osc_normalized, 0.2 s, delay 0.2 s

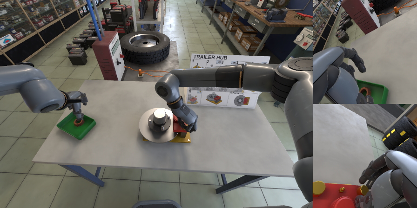R 442 -145 968, -1 2 -100, -58 -81 -1, 23, tips 17 28 124, 25 67 125, 6 67 125, -13 40 67. L 490 304 1037, 1 0 -100, -97 -26 -1, 29, tips 18 -16 108, 27 -78 109, 6 -44 75, -13 -40 66. Head -2 49. Camera 129 -2 1480, 66 -2 -75, -4 -100 0

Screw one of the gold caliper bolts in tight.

[-0.001, 0.000, -0.008, 0.002, -0.011, 0.589, 0.52, 0.000, 0.000, 0.000, 0.000, 0.000, 0.000, 0.000, 0.000, 0.000, 0.000, 0.000, 0.000, 0.000, 0.000, 0.000, 0.000, 0.000, 0.000, 0.40, 0.000, 0.000, 0.000, 0.000, 0.000, 0.000, 0.000, 0.000, 0.000, 0.000, 0.000, 0.000, 0.000, 0.000]
